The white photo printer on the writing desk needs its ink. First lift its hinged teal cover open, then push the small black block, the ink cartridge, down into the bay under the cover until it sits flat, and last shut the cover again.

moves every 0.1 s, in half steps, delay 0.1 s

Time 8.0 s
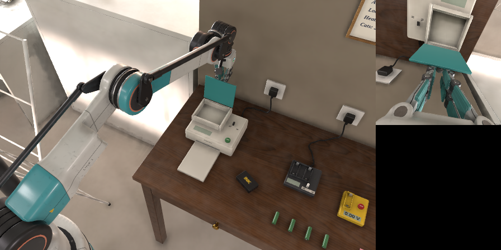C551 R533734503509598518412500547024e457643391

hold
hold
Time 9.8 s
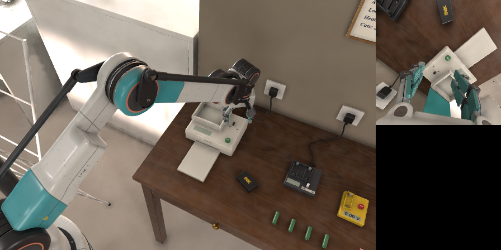C551 R544741450502599510401503488076e465619371

R521538402493472499500
R523538401494476501500
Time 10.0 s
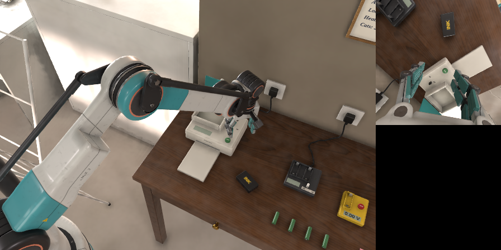C551 R547745439501600508403503476076e467618368

R522538400494476501500
R523542401493472499500
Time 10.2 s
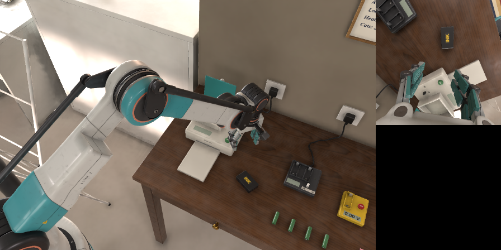C551 R549749428500600506406502467076e470618364

R522548409493470499500
R517558426494474501500
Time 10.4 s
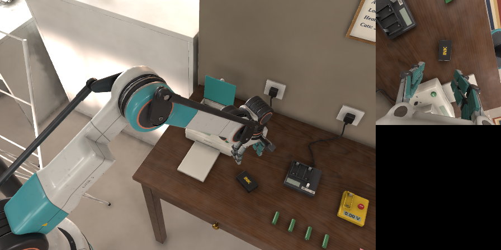C551 R552754418500600504410502456076e473619361

R511564447496478500500
R504554472496486500500
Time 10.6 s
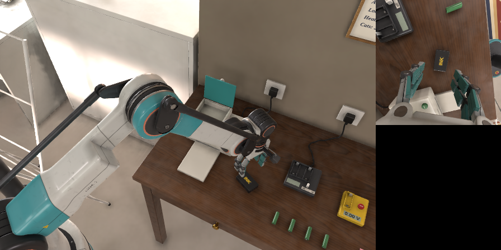C551 R553761410500600502415501448076e477622359

R501536488496492500500
R498518496
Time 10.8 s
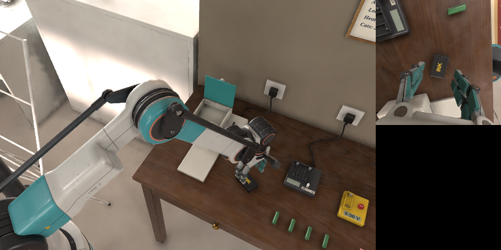C551 R554767408500600501417500444076e479626359

R499506498
hold
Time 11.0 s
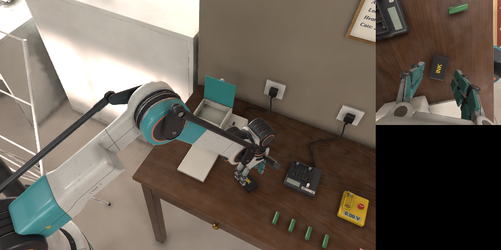C551 R554769408500600500418500443076e480628360

hold
hold
R499512498502500499494
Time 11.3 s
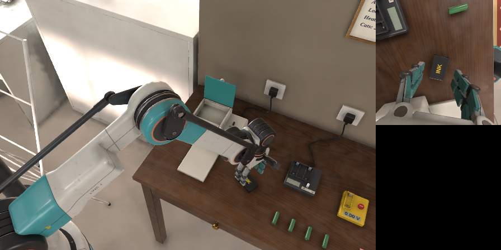C551 R554769408500600500418500443076e480629360

R499526498
R498540496500498500500
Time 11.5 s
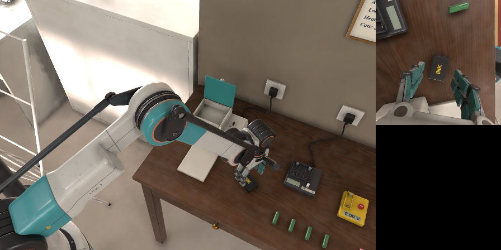C551 R554771408500600500418500443073e480629360

R497548497
R497540497
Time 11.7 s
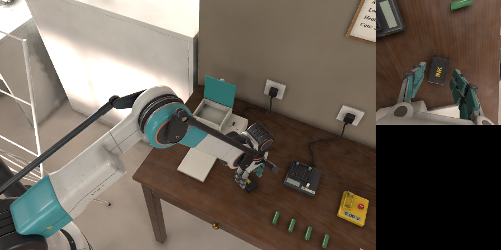C551 R554776408500600500418500442070e482633361

R498526496
R498512496
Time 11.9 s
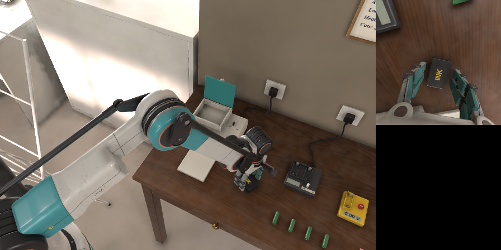C551 R554780408500600500418500442070e483636362

hold
R499500498500500500470
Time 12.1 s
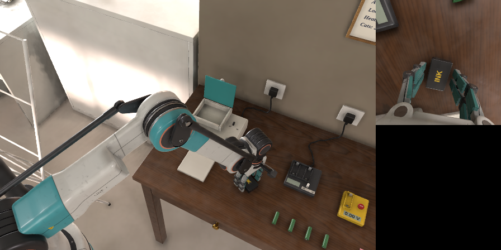C551 R554781408500600500418500442070e483638362

hold
hold
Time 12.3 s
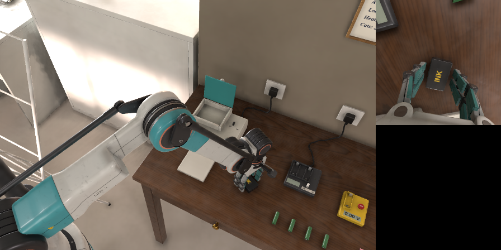C551 R554781408500600500418500442070e483638362

R499498498
hold
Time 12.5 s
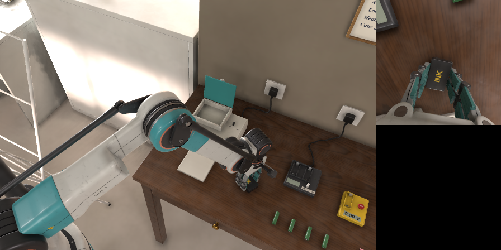C551 R554781408500600500418500442049e483638362

hold
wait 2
R499482498502498499500
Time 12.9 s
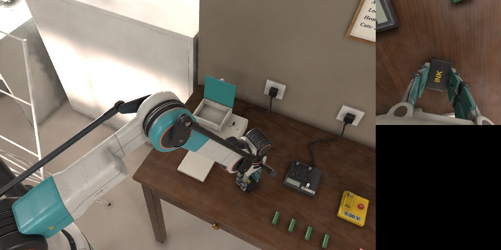C551 R554781408500600500418500442049e483638362

R498462501
R492440512500496500500
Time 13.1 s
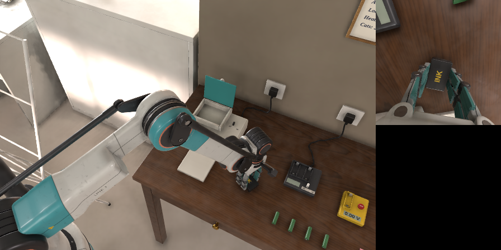C551 R554779408500600501419500442049e483637362

R485426529500494500500
R475428551500488500500
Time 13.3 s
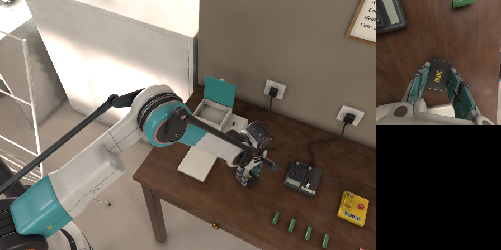C551 R553771410500600500420500440049e481632361

R468440570500484500500
R464454580500484500500
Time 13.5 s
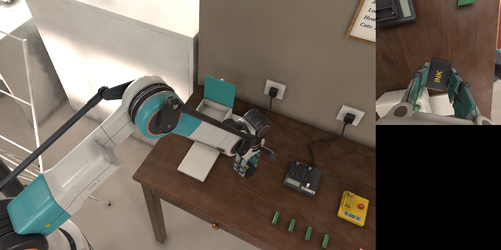C551 R550764417500600500423500436049e477627363

R461460586502484499500
R459466587502484499500
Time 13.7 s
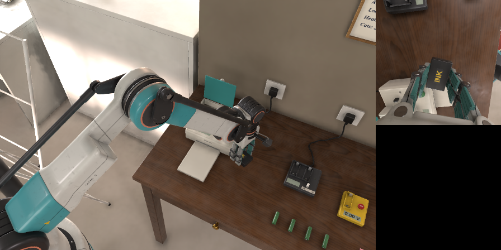C551 R546759427500600500427500431049e473624366

R459470587502484499500
R460474589502484499500
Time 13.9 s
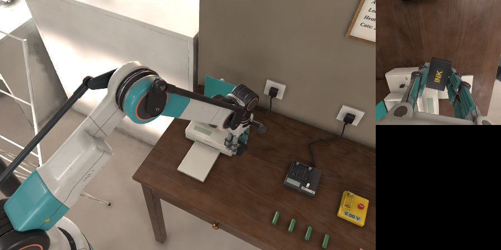C551 R541756436500600500432500427049e470623370

R460478591500484500500
R459482592501486502500
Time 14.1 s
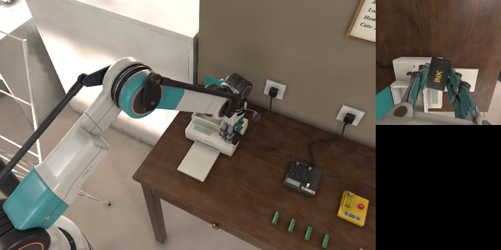C551 R537753447500600500436500423049e466624374

R458484590503486501500
R458486590502484499500
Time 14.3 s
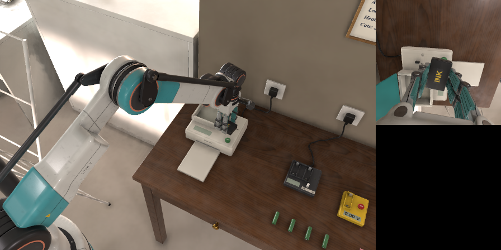C551 R532751457500600500441499419049e463626378

R460490589502484499500
R462500584502486499500
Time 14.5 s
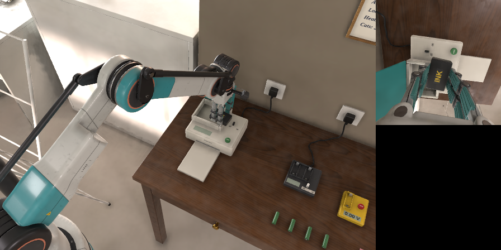C551 R528750468500600500446500416049e461629382

R465508573502488499500
R478518543502490499500
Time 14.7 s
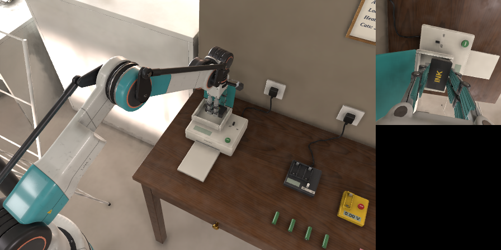C551 R524751477500600500450500413049e458634387

R491522515
R498514501
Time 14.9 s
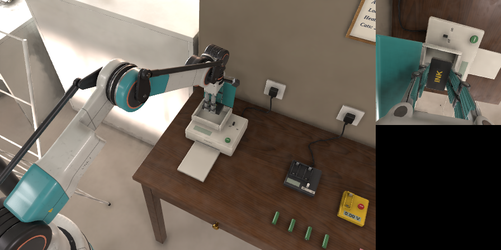C551 R522753481500600500453500412049e457638390

R499506498
hold
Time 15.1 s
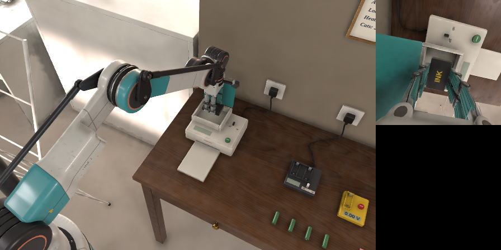C551 R522755481500600500453500412049e457639390

hold
hold
R499498498
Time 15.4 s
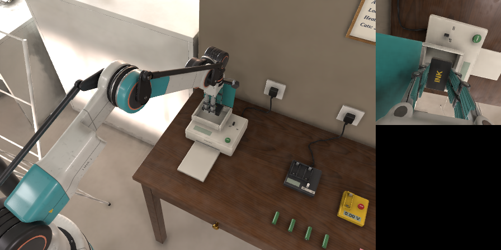C551 R522755481500600500453500412049e457639390

R499500498
R499508498
R499518498
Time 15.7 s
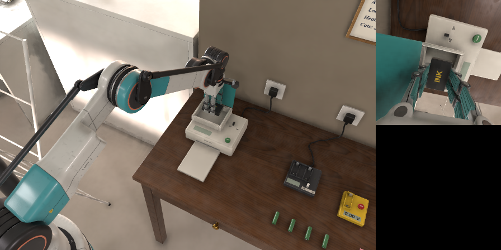C551 R522755481500600500453500412049e457640390

R499530498
R499536498
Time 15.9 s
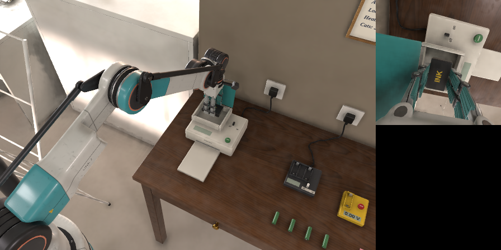C551 R522757481500600500453500412049e458641391

R502532499
R501526497
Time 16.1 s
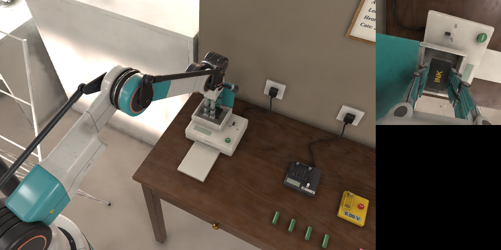C551 R522762481500600500453500412049e458644391

R499518498
R499512498
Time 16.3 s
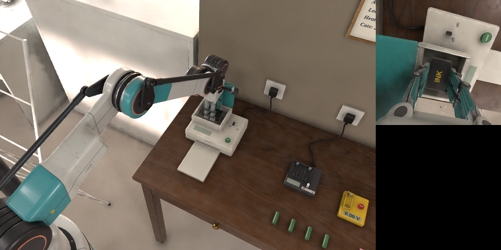C551 R522765481500600500453500412049e459647392

R499506498
R499504498500500500515
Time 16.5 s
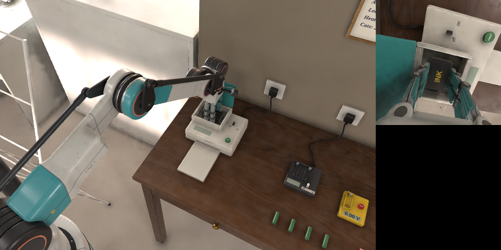C551 R522766481500600500453500412049e459648392

R499504498500500500512
hold
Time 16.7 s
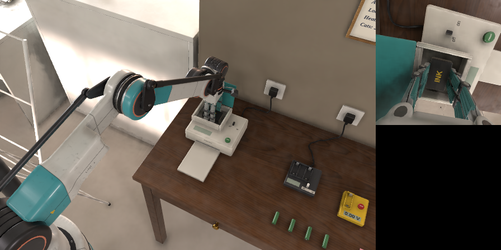C551 R522766481500600500453500412051e459649392

hold
hold
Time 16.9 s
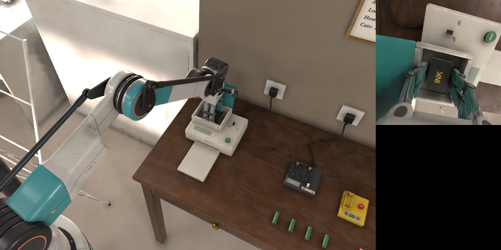C551 R522767481500600500453500412063e459649392

hold
hold
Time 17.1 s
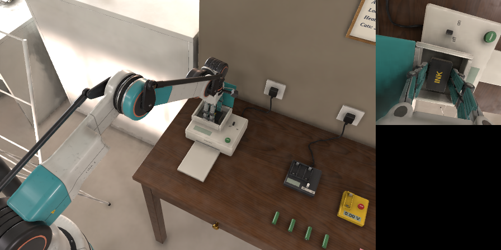C551 R522767481500600500453500412061e459648392

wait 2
R499482498
R499462498500500500460
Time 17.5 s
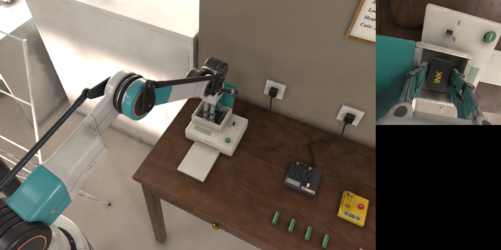C551 R522766481500600500453500412061e459647392

R500438500502500499460
R499418503505500497460
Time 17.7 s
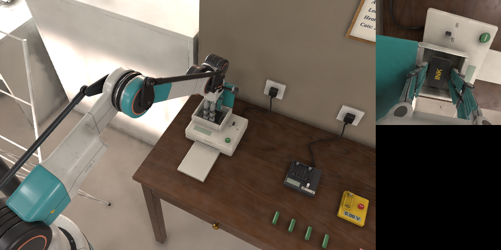C551 R522762481500600500453500412061e458646392

R500402504507500497460
R501394506509500496461
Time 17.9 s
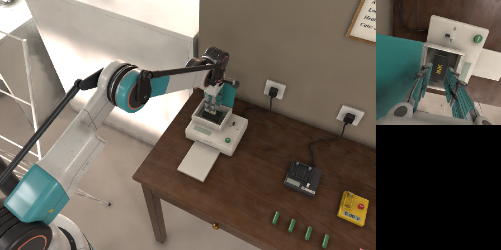C551 R522752482501600502453503412027e457639390

R501392511511500495500
R499396518513500494500
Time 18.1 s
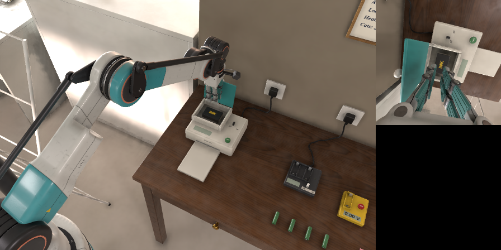C551 R522740483503600506453507412010e455630387

R500420544512500492500
R504448571512500492500
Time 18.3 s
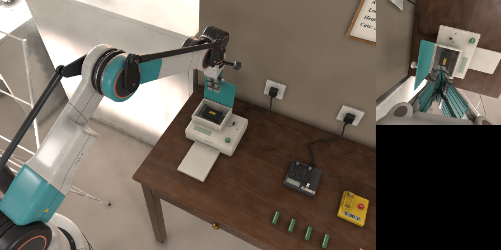C551 R522729486505599511453512412000e453623384

R505474588511498495500
R504494586509500496500
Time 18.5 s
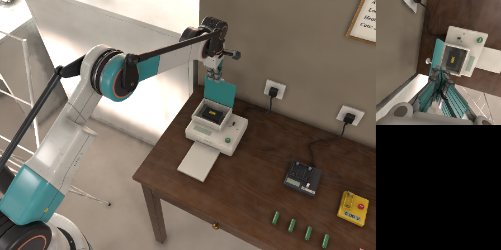C551 R523724495507599514454516413000e452624386

R501522559507500497500
R495544527505500497500
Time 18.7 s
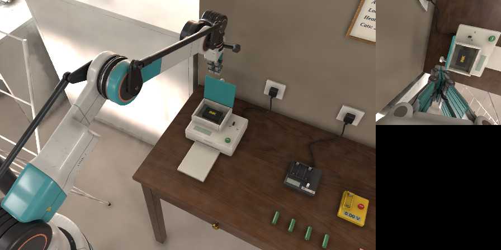C551 R523725505508598517454518413000e452632390

R491542495
R486528475
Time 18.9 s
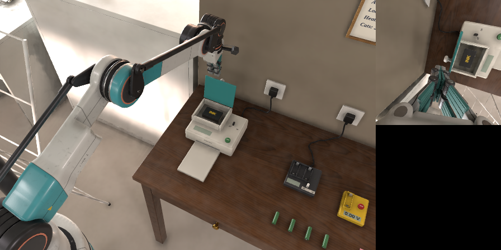C551 R523731506509598518454520413000e453637392

R481512463498500501500
R475504454495500503500
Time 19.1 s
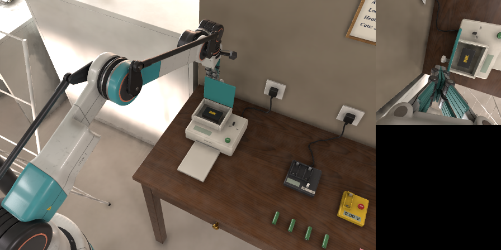C551 R521733503509598518454520413000e452634391

R471510447493500503500
R470518439491500504500
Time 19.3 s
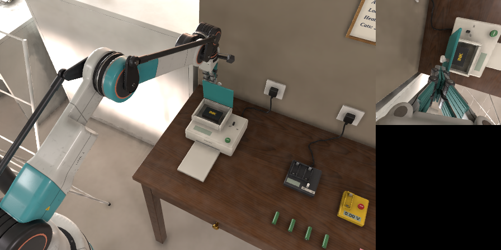C551 R518734498508598516454518413000e451629390

R470530439489500505500
R472540445489500505500
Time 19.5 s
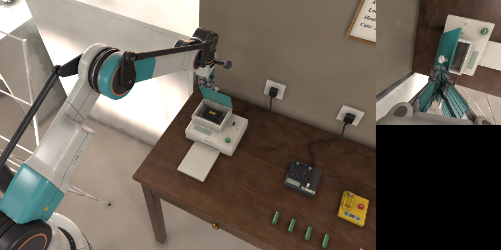C551 R515736491507599513454515413000e450625388

R476550452490500507500
R478556457490500507500
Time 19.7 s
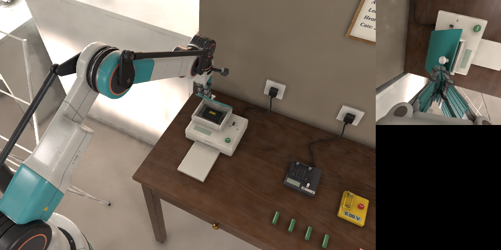C551 R512742485505599509454511412000e450623387

R483562468489500505500
R487564477491500504500
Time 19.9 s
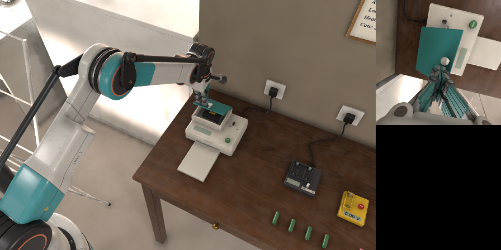C551 R510748481503600506453506412000e450625387

R491552486493500503500
R496536491495500503500
